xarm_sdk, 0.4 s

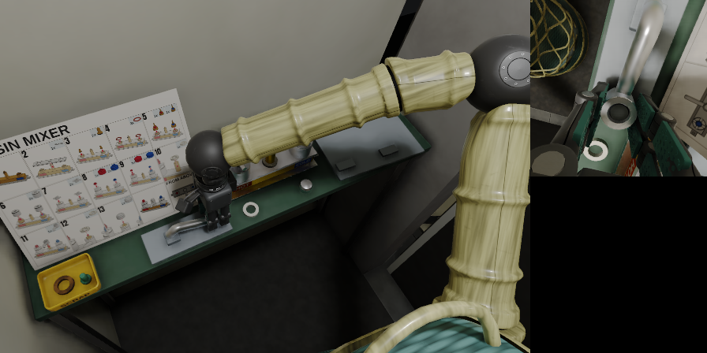R 545 88 45, 0 0 -100, 98 20 0, 36. Base. Camera 147 155 832, 50 -22 -84, -29 -95 8
arm.set_servo_cartesian([545.0, 88.2, 45.1, -180.0, -0.1, 101.4])
arm.set_gripper_position(273)
base.move(0.0, 0.0, 0.0)

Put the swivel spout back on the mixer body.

arm.set_servo_cartesian([545.1, 88.0, 54.0, -180.0, 0.0, 101.4])
arm.set_gripper_position(192)
